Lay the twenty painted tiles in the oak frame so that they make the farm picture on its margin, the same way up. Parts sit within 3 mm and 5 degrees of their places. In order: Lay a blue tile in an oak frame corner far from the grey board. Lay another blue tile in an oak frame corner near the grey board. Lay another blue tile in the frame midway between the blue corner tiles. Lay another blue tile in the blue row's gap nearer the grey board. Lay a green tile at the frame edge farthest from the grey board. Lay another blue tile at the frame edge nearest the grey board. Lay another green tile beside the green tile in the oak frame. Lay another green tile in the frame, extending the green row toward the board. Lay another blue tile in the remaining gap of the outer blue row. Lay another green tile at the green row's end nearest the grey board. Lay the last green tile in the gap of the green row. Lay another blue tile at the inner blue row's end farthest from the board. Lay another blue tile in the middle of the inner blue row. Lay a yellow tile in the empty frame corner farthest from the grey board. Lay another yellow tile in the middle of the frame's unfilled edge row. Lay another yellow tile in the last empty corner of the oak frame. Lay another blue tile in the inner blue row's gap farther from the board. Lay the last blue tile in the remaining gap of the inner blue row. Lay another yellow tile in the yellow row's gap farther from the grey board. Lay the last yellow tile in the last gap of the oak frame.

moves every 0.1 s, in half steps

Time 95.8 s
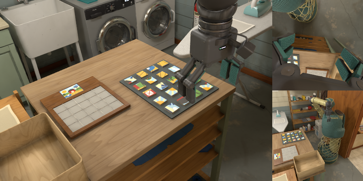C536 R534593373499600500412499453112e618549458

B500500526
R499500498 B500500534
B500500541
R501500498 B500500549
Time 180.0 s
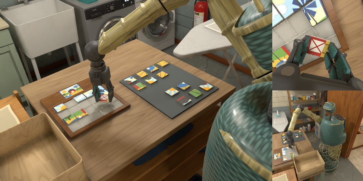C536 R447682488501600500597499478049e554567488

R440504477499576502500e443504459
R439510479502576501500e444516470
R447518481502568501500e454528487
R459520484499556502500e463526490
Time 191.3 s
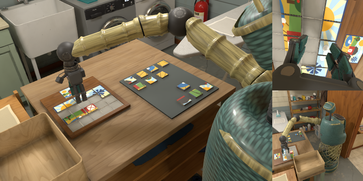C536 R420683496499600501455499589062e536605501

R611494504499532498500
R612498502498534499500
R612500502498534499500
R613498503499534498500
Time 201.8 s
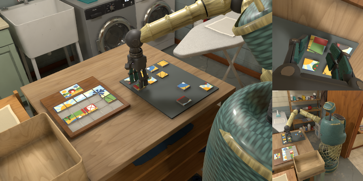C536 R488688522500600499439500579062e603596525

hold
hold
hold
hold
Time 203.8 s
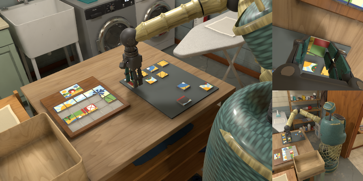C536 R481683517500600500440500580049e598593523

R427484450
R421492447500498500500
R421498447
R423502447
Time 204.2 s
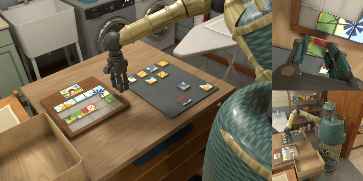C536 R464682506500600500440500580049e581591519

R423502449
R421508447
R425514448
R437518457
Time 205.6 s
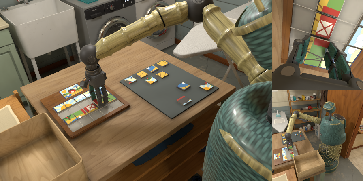C536 R442687491500600500439500579049e555595510

hold
hold
hold
R501506498
R501512496
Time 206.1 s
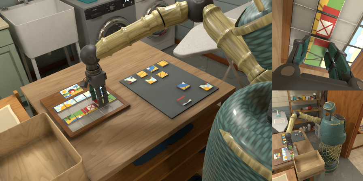C536 R442687491500600500439500579049e555596510

R501514498
R501512498
R501510498
R498506499
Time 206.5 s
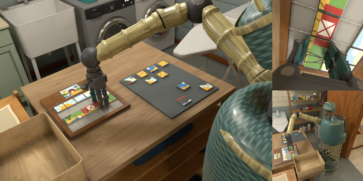C536 R442690491500600500439500579049e555597511

R500504500
hold
hold
R500500500500500500512
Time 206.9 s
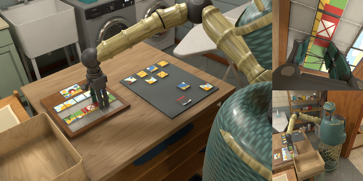C536 R442691491500600500439500579049e555597511

hold
hold
hold
R502490501500498500500
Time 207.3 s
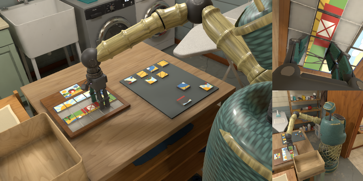C536 R442691491500600500439500579062e555597511

R507476504500492500500
R521468514500482500500
R539470525500468500500
R559476541500456500500
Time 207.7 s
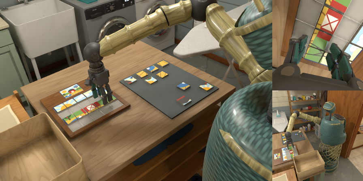C536 R447685494500600500428500570062e561596513

R576482555500446500500
R585490559501440498500
R587496562501438498500
R585500561499436498500
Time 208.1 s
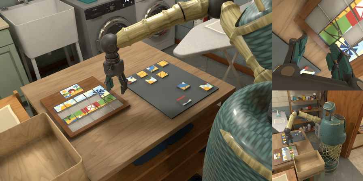C536 R465683506499600500405499533062e581598522

R587500562499438498500
R587500560500438500500
R587500560500438500500
R587504560501438498500
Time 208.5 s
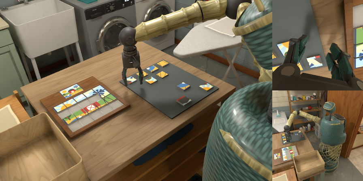C536 R484683520499600500401499485062e602604528

R585512561501438498500
R575520552501444498500
R560522544501454498500
R540518528500468500500
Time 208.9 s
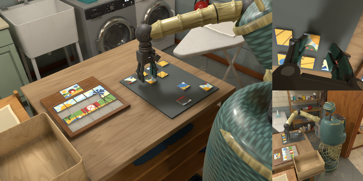C536 R501687532500600500416500446062e619610531

R521512514500484500500
R509506505501494498500
R500500500501498498500
R498498499
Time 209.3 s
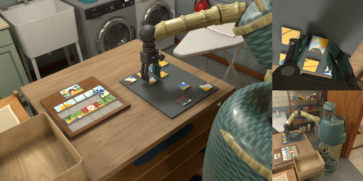C536 R504688534500600500421500439062e622611531

hold
hold
R500510500
R500518500500502500500
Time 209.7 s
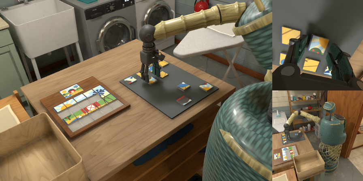C536 R504689534500600500420500439062e622612531

R501518498
R501512498
hold
R498502499500500500485
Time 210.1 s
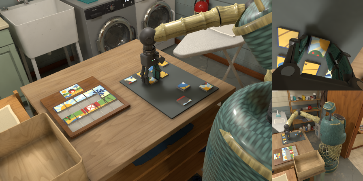C536 R504692534500600500420500440062e622613532

hold
hold
hold
R499496498
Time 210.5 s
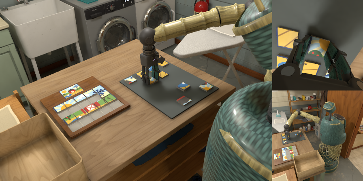C536 R504692534500600500420500440049e621613532

R495480496500506500496
R486462492500516500500
R470456481500532500500
R450462469502548501500
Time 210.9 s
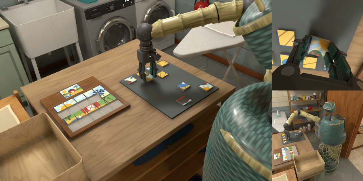C536 R499685531500600500410500456049e619609531

R430474460500562500500
R417484454500572500500
R412492450500574500500
R413498449502576501500
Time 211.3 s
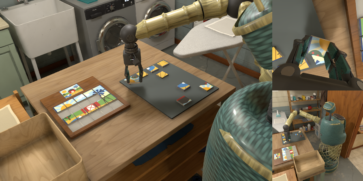C536 R481682521501600500400501509049e601602527

R413500449502578501500
R413500449499576502500
R411500448499578502500
R412500450501578502500
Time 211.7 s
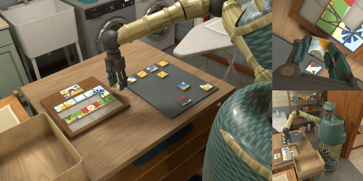C536 R461682510500600500423500563049e580596521

R412498450502576501500
R413498449500576500500
R411500448499578502500
R413500449501576502500
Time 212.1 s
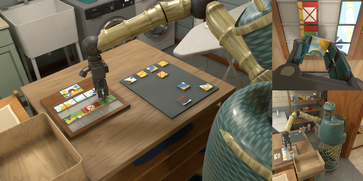C536 R442682499501600500471501596049e559592510

R415500449501576502500
R412498450501576502500
R412500450502576501500
R412502450500576500500
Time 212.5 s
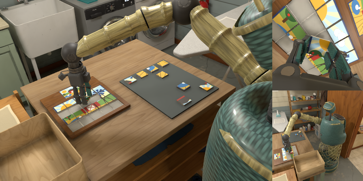C536 R422682488501600500528500596049e539591497

R411508448499578502500
R416514452501576502500
R430520460502564501500
R446520470502550501500
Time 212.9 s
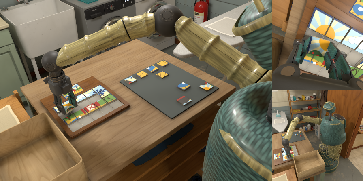C536 R405685478501600500573499569049e522596482

R467514483501530502500
R486508492499514502500
hold
hold
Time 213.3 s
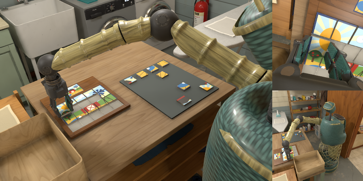C536 R402687476500600500579500561049e518598478

hold
hold
R502506499
R502512499
R500514500
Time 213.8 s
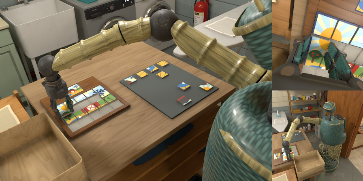C536 R402688476500600500579500561049e518598479

R500510500
R500508500
R500506500
hold
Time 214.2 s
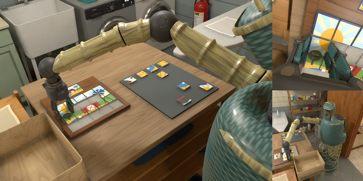C536 R402690476500600500579500561049e517600479

hold
R499500498500500500512
hold
R500500500
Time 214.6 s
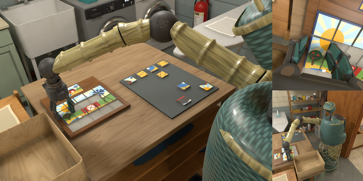C536 R402691476500600500579500561062e517600479

hold
R502498501
R506484500
R516470500
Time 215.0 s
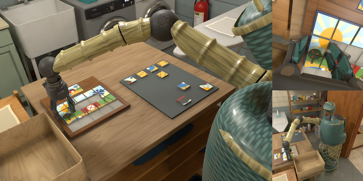C536 R403688476500600500579500561062e518599479

R539466503
R561472505e550446522
R585480507500500500500
R604488508
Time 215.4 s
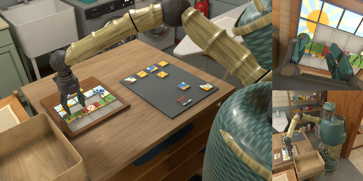C536 R418683477500600500579500561062e529587484

R609492510
R609496510
R610500508
R610500508
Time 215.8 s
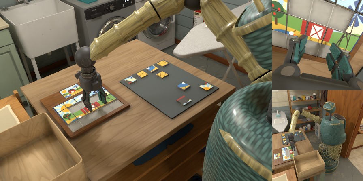C536 R442683479499600500579501561062e548576493

R611500510
R609500510e584462519
R610500508e585464515
R610498508e588470518
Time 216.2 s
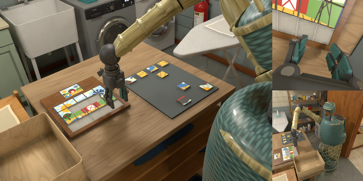C536 R466683481499600500579501561062e568568498

R609498510e590476519
R609500510
R609500510
R609500510
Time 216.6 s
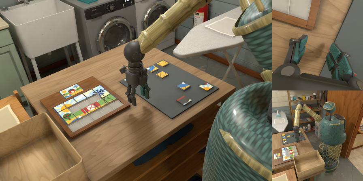C536 R490683483499600500579501561062e589563502

R609500510
R609500510
R612500508
R612500508
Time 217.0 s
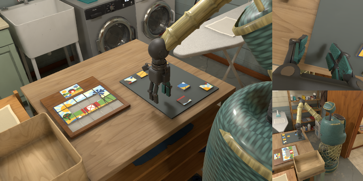C536 R515683485499600500579501561062e612561503

R607508509
R603516510
R589520508
R567520506
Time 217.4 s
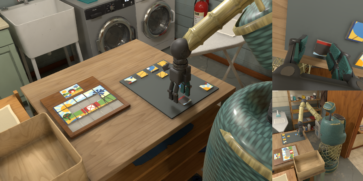C536 R536686486499600499579501561062e635564504

R541516503
R518510503
R506504502
hold
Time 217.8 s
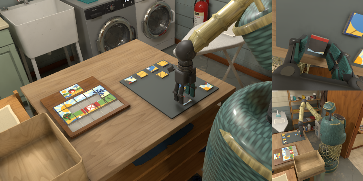C536 R540688487500600500579501561062e640565504

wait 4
R498500499
hold
hold
hold
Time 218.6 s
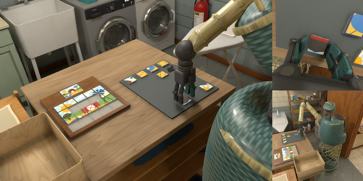C536 R540688487500600500579500561062e639565504

R499508498
R499518498
R500518500
R500512500
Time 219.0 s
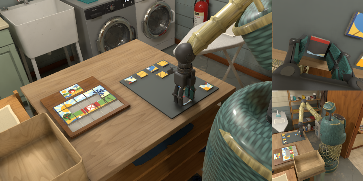C536 R540691487500600500579500561062e637566505

hold
R500502500500500500485
hold
hold
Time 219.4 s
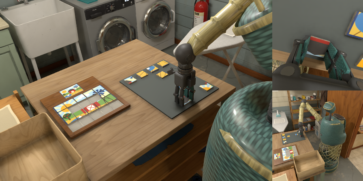C536 R540692487500600500579500561049e637566505

hold
R499496498
R492480498500494500496
R484462500500484500500
R465458500500468500500
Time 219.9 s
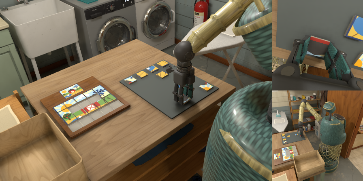C536 R538688487500600500575500566049e638565505

R443464503500452500500
R420476505500438500500
R405486505500428500500
R399494505500424500500
